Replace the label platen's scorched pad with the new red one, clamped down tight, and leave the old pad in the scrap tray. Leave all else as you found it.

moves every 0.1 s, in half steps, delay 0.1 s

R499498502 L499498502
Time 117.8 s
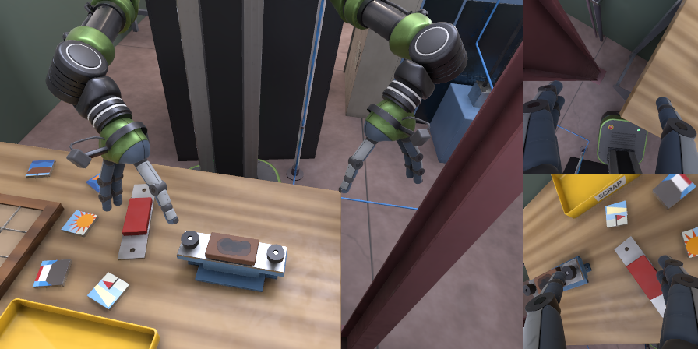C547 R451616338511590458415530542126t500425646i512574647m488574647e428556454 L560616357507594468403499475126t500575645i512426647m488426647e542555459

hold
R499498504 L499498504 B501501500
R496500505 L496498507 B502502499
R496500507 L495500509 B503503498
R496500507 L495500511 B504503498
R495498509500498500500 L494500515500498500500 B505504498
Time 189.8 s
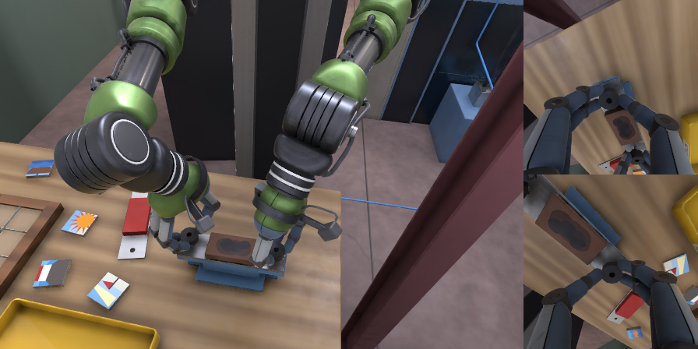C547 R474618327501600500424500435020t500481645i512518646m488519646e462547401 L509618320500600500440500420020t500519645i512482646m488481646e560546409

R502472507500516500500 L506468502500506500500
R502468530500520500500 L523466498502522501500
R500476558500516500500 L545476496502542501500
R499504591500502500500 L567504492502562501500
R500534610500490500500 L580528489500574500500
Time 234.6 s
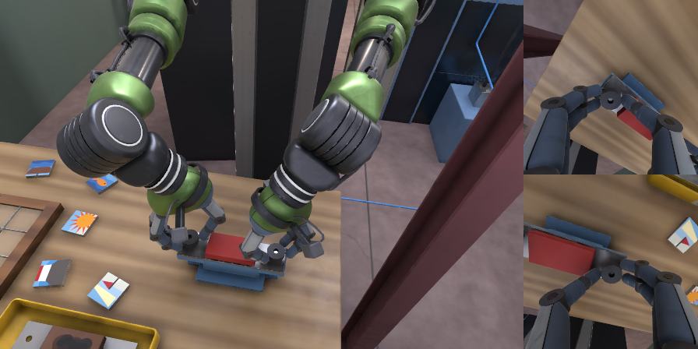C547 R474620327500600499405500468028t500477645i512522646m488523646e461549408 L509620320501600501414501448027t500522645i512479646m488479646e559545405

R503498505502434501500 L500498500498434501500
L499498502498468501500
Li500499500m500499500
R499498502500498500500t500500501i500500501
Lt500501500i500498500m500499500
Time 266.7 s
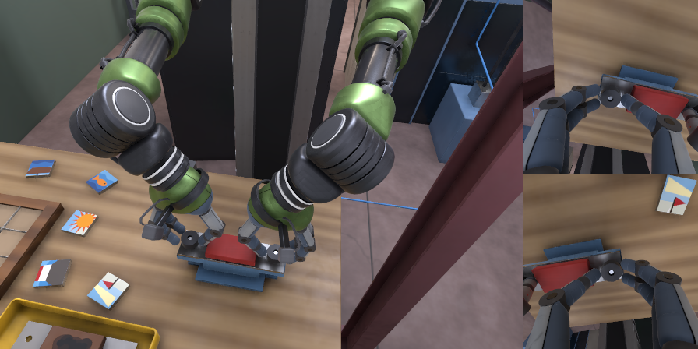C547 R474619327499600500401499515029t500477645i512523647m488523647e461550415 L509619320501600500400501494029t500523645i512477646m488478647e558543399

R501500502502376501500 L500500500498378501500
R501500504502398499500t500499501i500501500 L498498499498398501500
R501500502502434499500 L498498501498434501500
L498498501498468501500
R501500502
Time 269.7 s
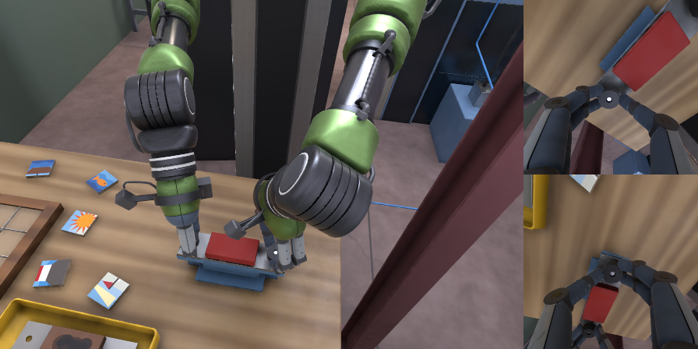C547 R473620326500600500475500597020t500482645i512518646m488520646e462550429 L509620321500600500455500589021t500519645i512482646m488480647e549529378

Rt500509496m500491497 Lt500492497i500507498m500509497
R502498501500494500500t500504499i500497499m500496499 L501498504500494500500t500497499i500503499m500504499
R501498502500488500500t500499500i500501500m500501500 L501496502500486500500t500501500i500499500m500499500
R501498502502458501500t500498500i500502500m500502500 L501496502500458500500t500502500i500498500m500498500
R501498504502426501500t500497500i500503500m500503500 L502496501500424500500t500503500i500497500m500497500
R501496504500394500500t500497500i500503500m500503500 L502496501500394500500t500503500i500497500
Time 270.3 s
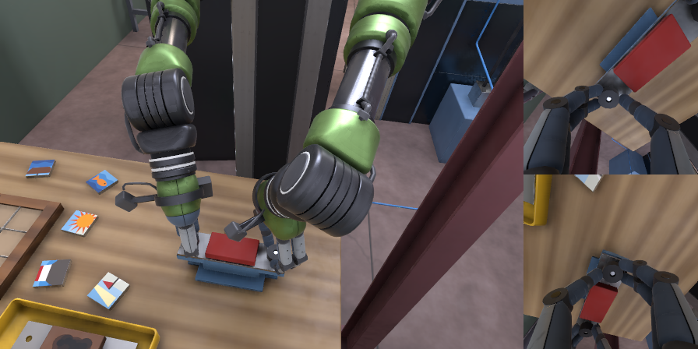C547 R473620326500600500468500595023t500480645i512520647m488521647e462550428 L509620321500600500449500586024t500520645i512481646m488478647e549530379

R503494503500378500500m500502500 L502494501498376499500m500498500
R505494504498368499500m500500499 L500494500498366501500
R503494503498364499500m500499500 L499496502498364501500i500499500
R501496502501364498500t500499500 L500498500497364503500i500499500
R502498501501364498500t500498500 L500502500498364501500t500501501
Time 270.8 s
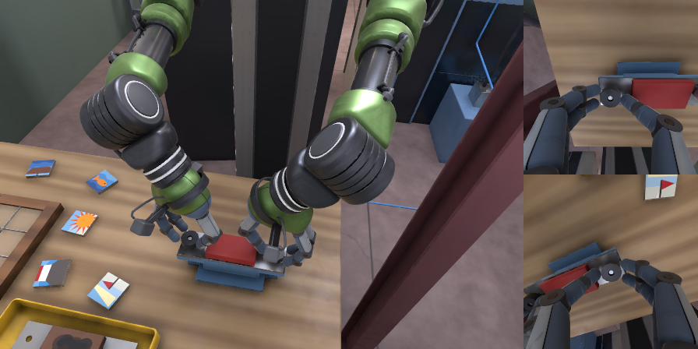C547 R474620327499600500407499538028t500477645i512523647m488523646e462550419 L509619320501600500402501517029t500523645i512478647m488476647e557541395

R501500502502368499500 L500502500498368501500
R501502502502376499500t500499500 L500500500498376501500
R501502504502390501500 L500498500497392503500
R501500502502426501500m500501500 L499498502497426503500t500501500
Ri500501500
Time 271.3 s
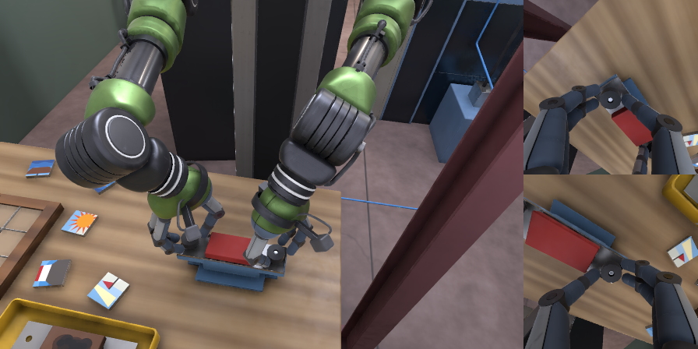C547 R474620327500600500414500448029t500476645i512523647m488523647e461547403 L509620320501600501427501431031t500524646i512477647m488476647e560546408

hold
R501498502500498500500
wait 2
Ri500499500m500499500 Lt500499500i500501500m500502500
R501498502500502500500t500504500i500495500m500495500 Lt500495500i500505500m500506500
L502498501500502500500
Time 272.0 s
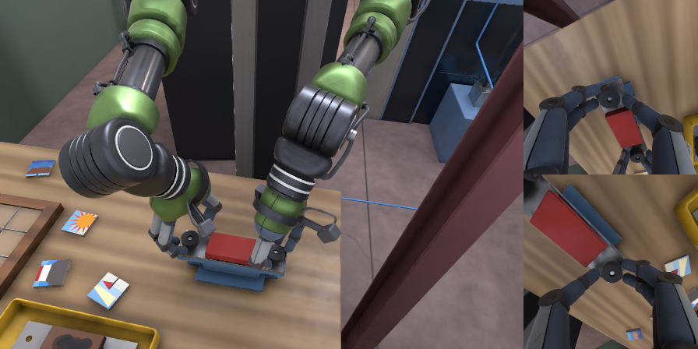C547 R474620327500600500424500435030t500476645i512524647m488524647e462547400 L509620320500600500440500420031t500525646i512477647m488476647e560546409

R499498502500506500500t500504500i500495500m500495500 L502498501500504500500t500495500i500505500m500505500
R499498502500508500500t500501500i500499500m500499500 L501500502500508500500t500497499i500502499m500503499
R501498502500514500500t500504498i500496498m500496498 L501500502500514500500t500492497i500506498m500506498
R501500502500522500500t500509496i500492497m500493497 L501500502500524500500t500488495i500510496m500510496
R501500502498552499500t500512496i500490497m500491497 L501498502501552498500
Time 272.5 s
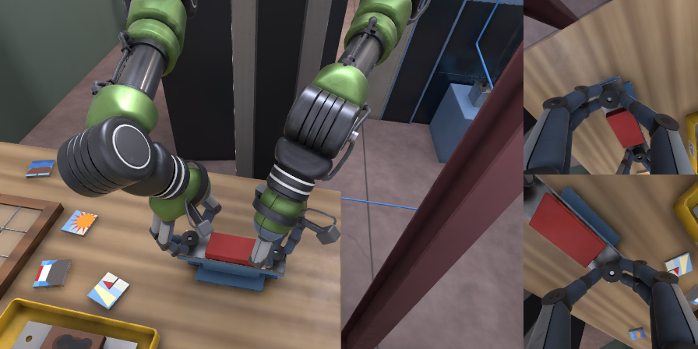C547 R474620327500600500422500438023t500479645i512520647m488520647e462547401 L509620320500600500436500423023t500520645i512480647m488481647e560546409

R502498501498584499500i500491497 L501498504501584498500t500488496i500511497m500510497
R500498500499612502500t500508498i500493498m500494499 L501498504500612500500i500510497m500509497
R500498500500624500500 L501498504501626502500
R500498500500630500500 L501498504501630502500
R500498500498632499500t500509497i500493498m500494498 L501498504501632502500
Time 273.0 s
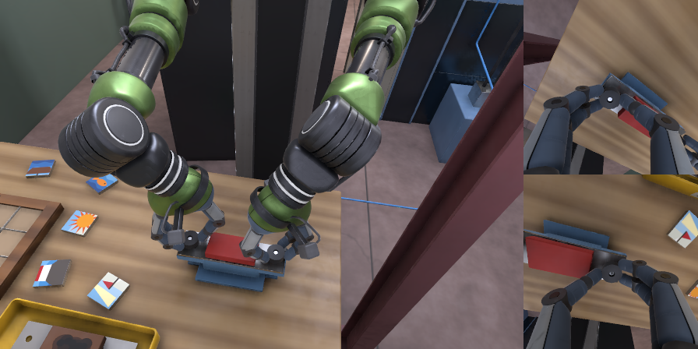C547 R474620327499600501400499492021t500480645i512519646m488518646e461549410 L509620320501600500404501471021t500520645i512482646m488483646e559544403

R500498500498632499500t500511496i500492497m500493497 L501498504502634501500
R500498500498632501500i500491497 L501498504502634501500
R500498500498628501500t500510497i500492498m500494498 L501498504502628501500
R500498500498622501500t500511496m500493498 L501496504502622501500
R500498500496596501500i500491497 L501496504502596501500
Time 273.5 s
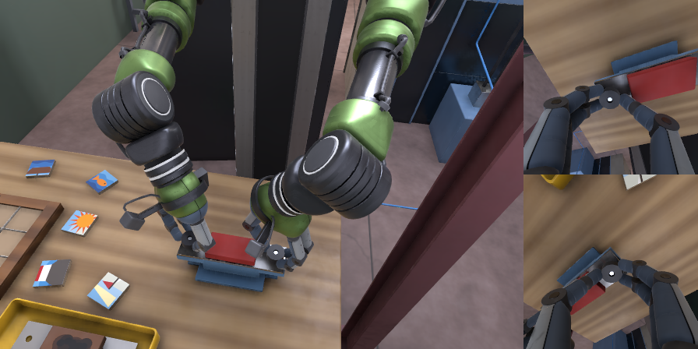C547 R474620326500600502436499577021t500480645i512519646m488518646e462550425 L509620320501600499421501562020t500520645i512482646m488483646e553536386

R500498500496558499500t500507498i500494498m500496499 L501496504502560501500
hold
Rt500508498i500493498m500494498
R502498501499502502500t500509497i500491497m500492497
Rt500510496i500490497m500491497
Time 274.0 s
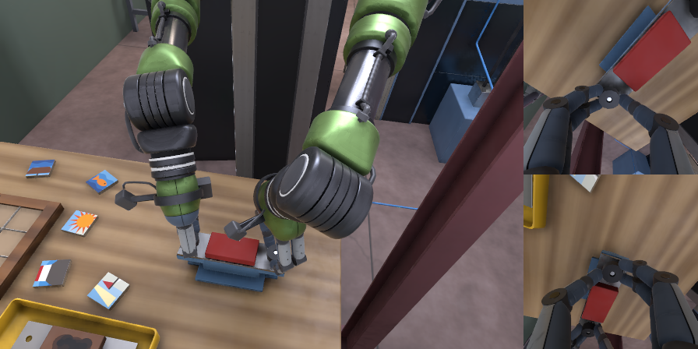C547 R473620326500600500474500597021t500481645i512519647m488519646e462550429 L509620321500600500455500589020t500519645i512481646m488482646e548529378

hold
hold
R501498502500492500500t500507498i500492498m500493498 L501496502500494500500t500492497i500508498m500507498
R501498502500482500500t500502499i500497499m500498499 L501496502500482500500t500497499i500503499m500502499
R501498502500450500500t500499500i500501500m500501500 L501496502498450499500t500501500i500499500m500499500
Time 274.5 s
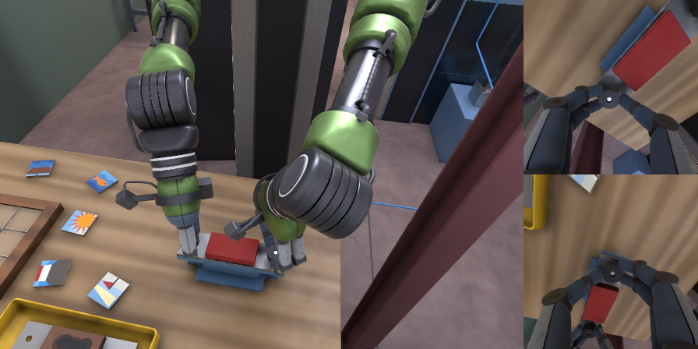C547 R473620326500600500474500597021t500481644i512520647m488519646e462550429 L509620321500600500455500589021t500519645i512481646m488482646e548529378

R501498502502418501500t500498500i500502500m500502500 L501496502498416499500t500502500i500498500m500498500
R501496502500390500500t500498500i500503500m500503500 L502494501498390499500t500503500i500497500m500497500
R503494503500374500500 L500494500499374502500i500497500
R503494503501368498500t500499500 L500496500499368502500i500498500
R503496503501364498500 L502498501499364502500t500501500m500498500
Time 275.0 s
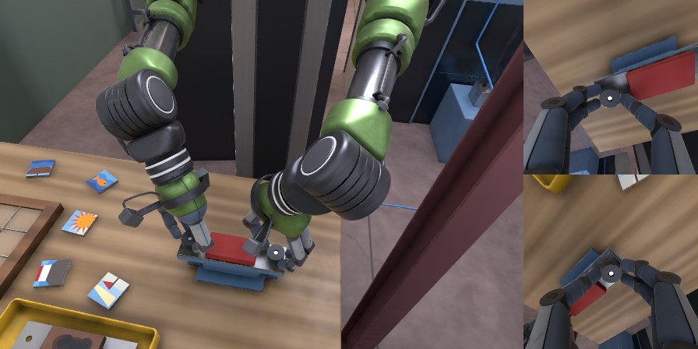C547 R473620326499600500426499568027t500478645i512522647m488521646e462550424 L509619320501600500414501550027t500522645i512478647m488479647e554537388

R501498502501364498500 L502500501498364501500
R501498502501364498500m500501500 L500502500498366501500
R501500502501370498500 L499502502498370501500
R501500504500376500500t500499500 L499500502498378501500
R501502504502396501500 L500500500498398501500t500501500
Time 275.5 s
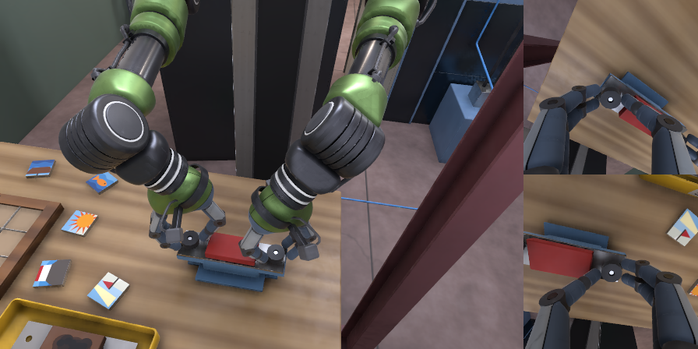C547 R474620327500600499403499476028t500478645i512523647m488522646e461549408 L509620320501600501410501456030t500523645i512477647m488477647e559545405

R501500504502434501500 L498500499498434501500
Rt500499501m500501500 L498498501
R501498502
hold
R501498502500500500500t500499500
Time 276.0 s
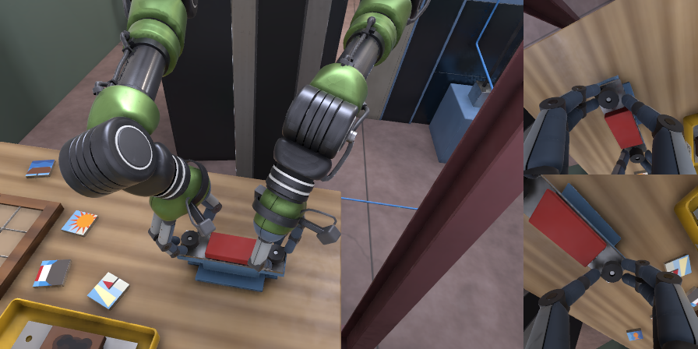C547 R474620327500600500424500435030t500476645i512523647m488523646e462547401 L509620320500600500439500420031t500524645i512477647m488477647e559546409

hold
Rt500503500i500497500m500498500 Lt500498500i500503500m500503500
Rt500505500i500495500m500496500 L501500502t500496500i500505500m500505500
R500498500500502500500i500495500 L501500502500502500500i500505500m500505500
R502498501500504500500t500505500i500495500m500496500 L501500502500504500500t500496500i500505500m500505500
R502498501500508500500t500504500i500500499m500495500 L501498502500506500500t500496501i500505500m500500499
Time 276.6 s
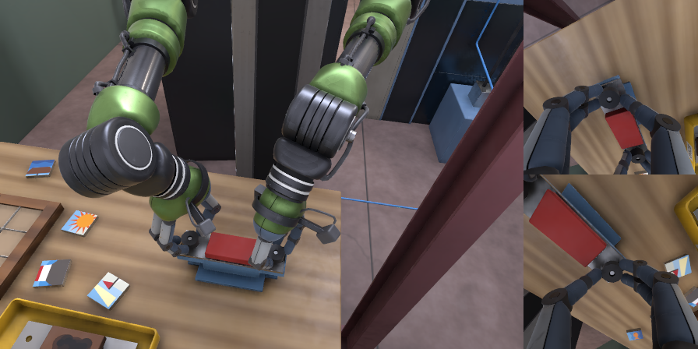C547 R474620327500600500424500435023t500480646i512520647m488521646e462547400 L509620320500600500439500421024t500521645i512481647m488480647e560546409

R501498502500512500500t500504499i500496499m500498500 L501498502500512500500t500491497i500507497m500508497
R501498502500520500500t500516493i500486495m500488496 L501498502500520500500t500479490i500517493m500518493
R502500501500546500500t500522489i500481493m500482493 L501500502500546500500t500475487i500520491m500521492
R502498501498576499500t500519491i500484494m500485494 L501498504500576500500t500482491i500515494m500516494
R500498500498600501500i500484494m500485495 L501498504500600500500t500480491i500516494m500518494
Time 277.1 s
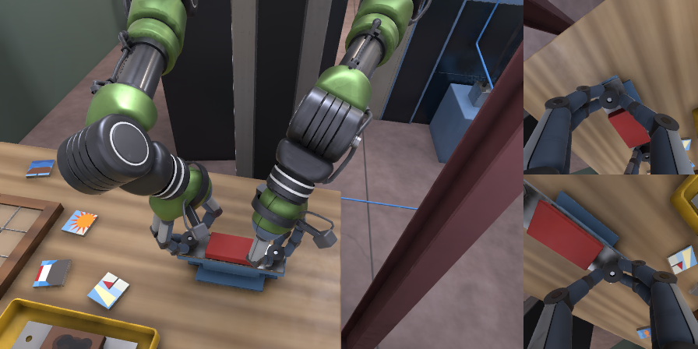C547 R474620327500600501414500449018t500483645i512518646m488518646e461547402 L509620320501600500426501432019t500518644i512483646m488481646e560546408

R500496500498612499500t500520491i500483494m500485494 L501498504499612502500t500476488i500519492m500521492
R500496500500616500500t500523489i500481492m500482493 L501498504501616502500t500471485i500522490m500524490
R500498500498616499500t500525487i500479491m500481492 L501496504501618502500t500470484i500523490m500524490
R500498500498616499500 L501496504502618501500
R498496499498614499500t500525488i500479492 L500496506502614501500
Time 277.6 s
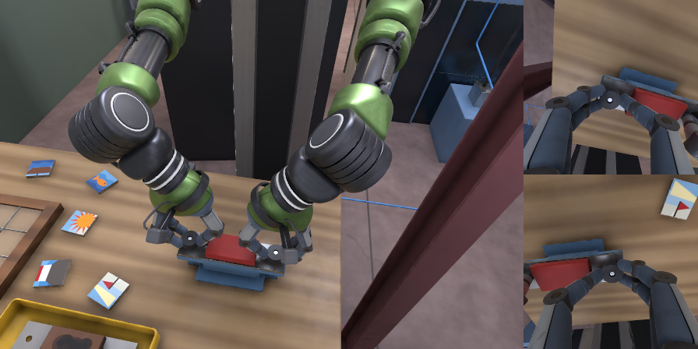C547 R474620326499600501404499527018t500483644i512517646m488518646e461550415 L509620320501600499400501506019t500519644i512484646m488482646e558543399

R500496500498586499500t500525488m500480492 L500496506502586501500
Rt500526487i500479491 L503496505501550502500
R499496502498518499500
Rt500525488
hold
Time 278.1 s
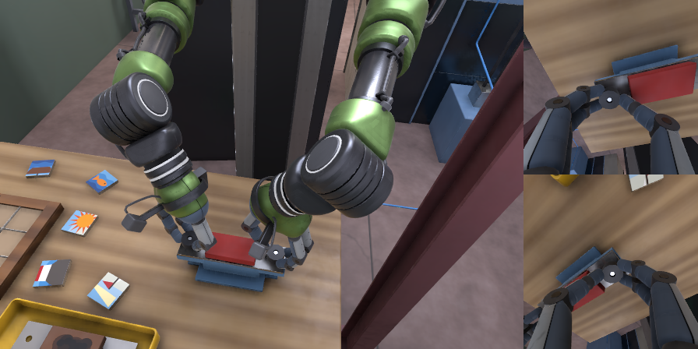C547 R474620326500600500425500567018t500483644i512517646m488518646e462550423 L509620320500600500413500549019t500519644i512483646m488483646e555538389

hold
R499496502499534502500 Lt500471485i500524489m500523490
R499496502499560502500
R500496500498558499500
hold
hold
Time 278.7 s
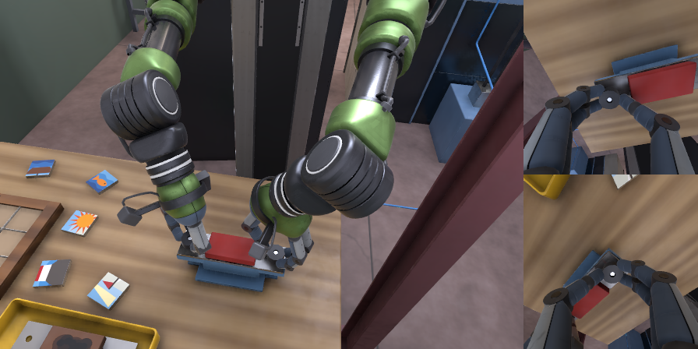C547 R474620326500600500443499582018t500483644i512517646m488518646e462550426 L509620320500600500413500549019t500519644i512483646m488483646e555537389

R501496502
hold
L501496504500502500500
hold
hold
R503494505500504500500
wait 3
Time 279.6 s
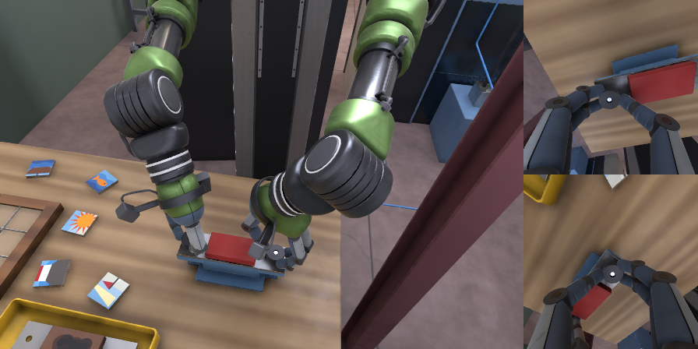C547 R474620326500600500447500584018t500483644i512517646m488519646e462550427 L509620320500600500413500550019t500519644i512483646m488483646e555538389

Rt500524489i500480492m500479491 L503496505500524500500
L503496505500542500500
L503496505500542500500
L501496502i500526488m500522491
hold
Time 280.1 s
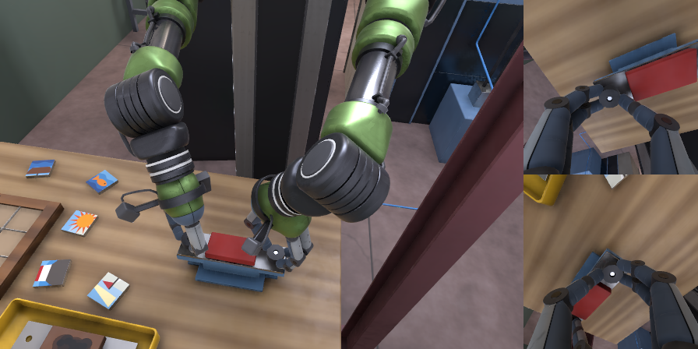C547 R473620326500600500447500585018t500483645i512517646m488518646e462550427 L509620321501600500422501563018t500518644i512481646m488484646e553536386

Lt500473486i500527487m500519491
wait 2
R503494505t500512496i500490497m500489497 Lt500486494i500515495m500510496
R503490505t500499500i500499500m500499500 L498492499t500500501i500500501m500500501
R503480505t500499500i500501500m500501500 L498482499t500502500i500499500m500499500
R500466506t500498500i500503500m500503500 L500466500t500503500i500498500m500498500
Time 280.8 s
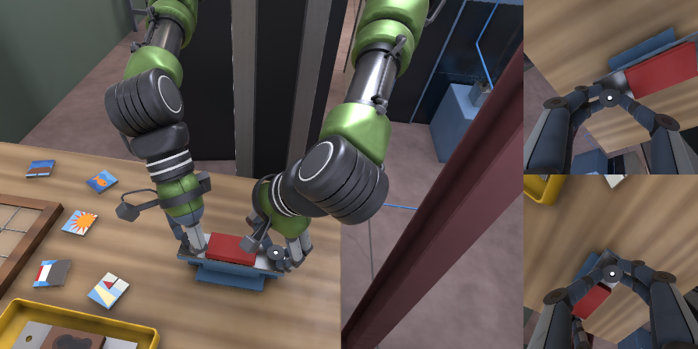C547 R473620326500600500447500585020t500481645i512517647m488519647e462550427 L509620321501600500425501566020t500519644i512480647m488484646e553535385

R497444512496502501500t500498499i500503499m500504499 L507444504495500503500t500503499i500497499m500497499
R486428521490502499500t500492500i500508500m500508500 L521426512490500506500t500508500i500492499m500490499
R466422540474500497500t500484500i500516500m500515500 L549420524477500514500t500517501i500484500m500482500
R448422560462500495500t500477501i500523500m500522500 L576422538465500519500t500524501i500478500m500475500
R438432572454500495500t500475501i500525500m500524500 L589432546460500524500t500524501i500477500m500475501
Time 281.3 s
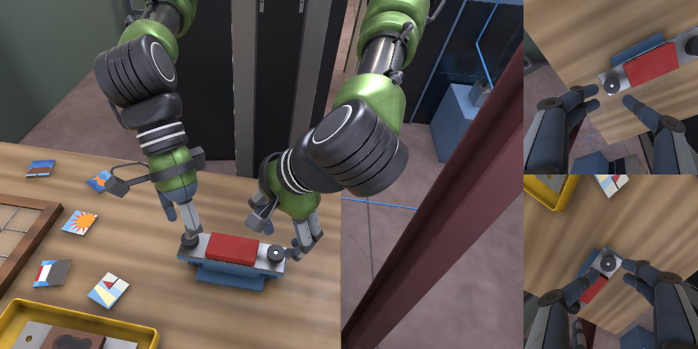C547 R471609328501600494448505585036t500473645i512526647m488527646e462550434 L512609322497600495425502566037t500528644i512472646m488474646e557540393

R440440570455500496500 L586440547460500522500
R451454555463500498500 L569454536468500518500
R465470534473500499500 L549468524476500512500
R481484515 L528482510486500506500
L513492504
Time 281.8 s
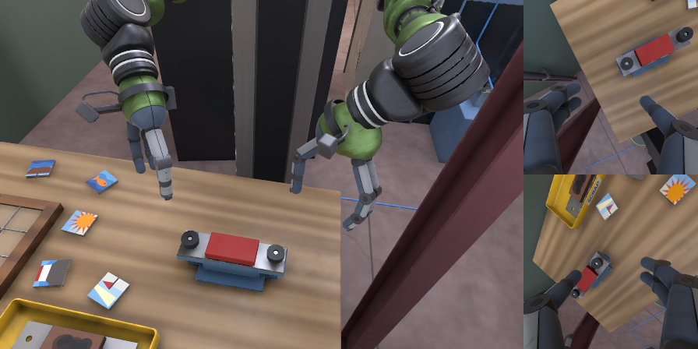C547 R460597341504594466448531579084t500449646i512550647m488550647e470545456 L527597329483594470424507565084t500551645i512450647m488450647e569549418

R496498501
hold
hold
hold
hold
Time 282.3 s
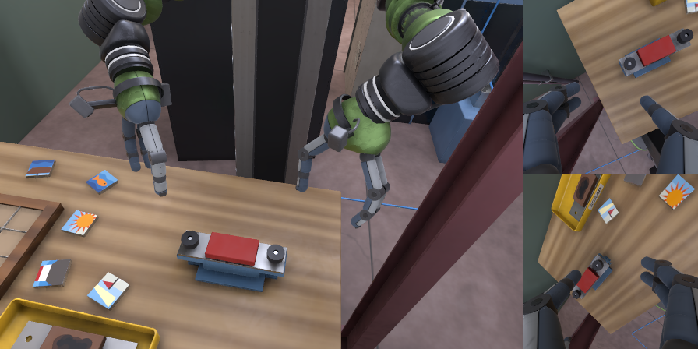C547 R459596341504593464448533579084t500449646i512550647m488550647e471544458 L529596329482593467424508565085t500551645i512450646m488450647e570549421

hold
R500502500
hold
hold
hold
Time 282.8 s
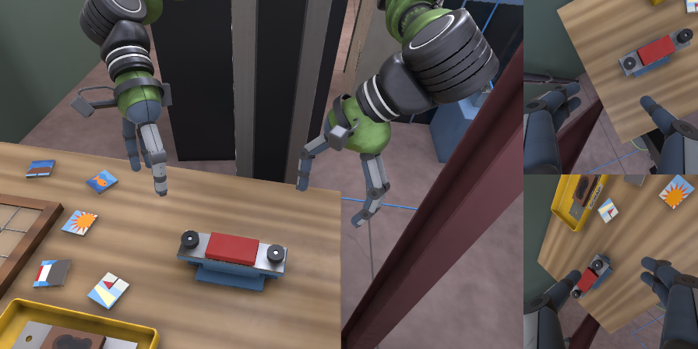C547 R459597341504593464448533579085t500449646i512550647m488550647e471544458 L529596330482593467424508565085t500551645i512450646m488450647e570549421

hold
hold
hold
hold
hold
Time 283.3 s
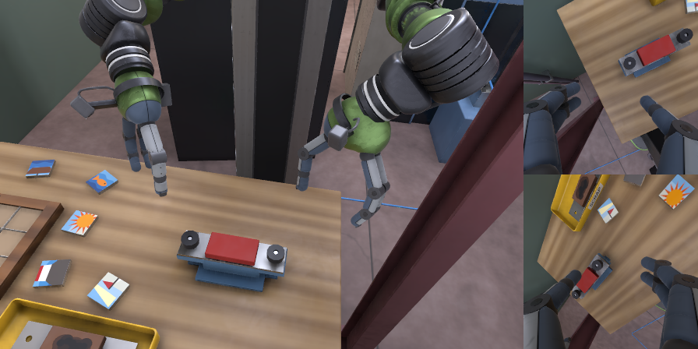C547 R459597341504593464448533579085t500449646i512550647m488550647e471544458 L529596330482593467424508565085t500551645i512450646m488450647e570549421

hold
hold
hold
hold
hold
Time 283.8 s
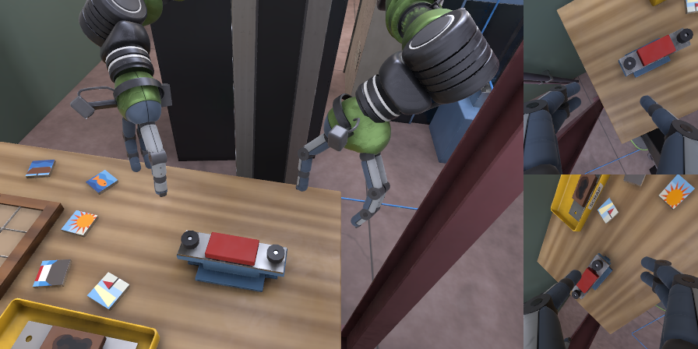C547 R459597341504593464448533579085t500449646i512550647m488550646e471544458 L529596330482593467424508565085t500551645i512450646m488450647e570549421

done
